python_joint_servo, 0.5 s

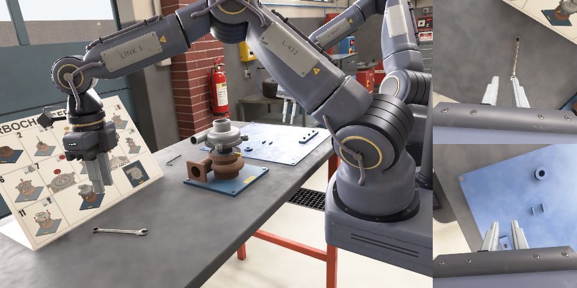R joints 40 22 51 116 141 -51 -45, 410 -198 107, 12 15 -98, 97 -22 8, 22. L joints -5 45 -63 65 26 75 -21, 509 480 139, 0 -1 -100, 43 -90 1, 22. Torso joints 517. Base. Camera -55 775 394, 61 -73 -32, -78 -61 -10
right.servo_j([0.701, 0.389, 0.886, 2.033, 2.458, -0.882, -0.789])
right.gripper.move(0.022)
left.servo_j([-0.094, 0.791, -1.093, 1.140, 0.452, 1.309, -0.367])
left.gripper.move(0.022)
torso.move(0.517)
base.move(0.000, 0.000, 0.000)

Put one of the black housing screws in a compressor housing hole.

right.servo_j([0.766, 0.488, 0.776, 2.026, 2.255, -0.954, -1.020])
